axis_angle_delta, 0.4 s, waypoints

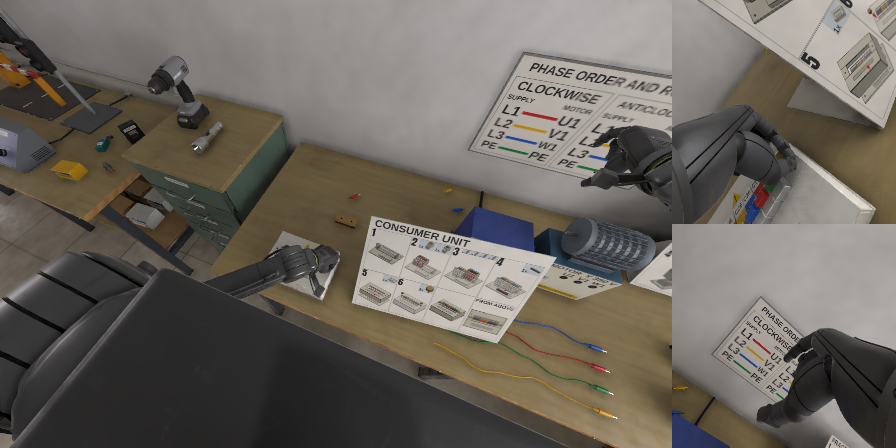R 582 -276 1243, 47 1 -88, 88 0 47, 42, tips 13 2 104, 13 77 105, 5 37 63, -8 34 56, -18 33 50. L 365 148 856, 0 -1 -100, -92 38 0, 0, tips 11 -31 103, 16 -36 100, 5 -38 53, -8 -36 47, -18 -35 42. Base. Head 22 58. Camera 113 22 1552, 49 20 -85, 38 -93 0

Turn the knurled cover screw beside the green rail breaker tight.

right position: 0.1 0.1 0.0; rotation: -0.61 0.80 0.00 0.1; gripper: 4.2; thumb: 0.0 0.1 0.0; middle: 0.0 0.0 0.0; ring: 0.0 0.0 0.0; little: 0.0 0.0 0.0
left position: 0.5 0.5 0.0; rotation: 0.60 -0.34 0.72 0.8; gripper: 1.8; thumb: 0.1 1.3 0.1; index: -0.4 -2.7 0.5; middle: 0.0 0.0 0.8; ring: 0.0 0.2 0.6; little: 0.1 0.2 0.7
base: 0.0 0.0 0.0
head: -0.1 0.0
